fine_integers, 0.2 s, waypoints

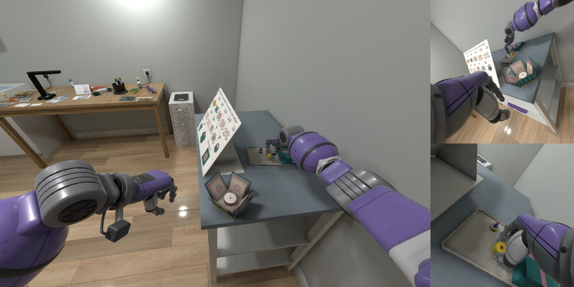R 636 -489 23, 0 -1 -100, 93 -38 0, 20, tips 16 30 123, 24 64 125, 5 65 125, -10 40 62. L 434 14 168, 6 -7 -100, -62 78 -9, 11, tips 15 -28 124, 15 -65 126, 7 -43 74, -10 -40 66. Base. Camera 170 -29 543, 76 -27 -60, -34 -94 0
63587,-48894,2298,26022,17503,-59,1987,1571,2961,12338,2429,6429,12490,537,6468,12453,-977,4025,6229,43435,1377,16783,-10331,29336,-1323,1102,1490,-2822,12448,1506,-6540,12558,656,-4307,7381,-996,-3999,6567,0,0,0

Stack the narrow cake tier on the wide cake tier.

63587,-48895,3698,26021,17502,-61,447,1928,5993,10995,2152,4748,11907,537,4869,11753,-976,4025,5929,43436,1378,16784,-10330,29336,-1324,1077,1463,-2753,12446,1501,-6506,12482,650,-4316,7400,-1046,-4021,6530,-3,-1,0
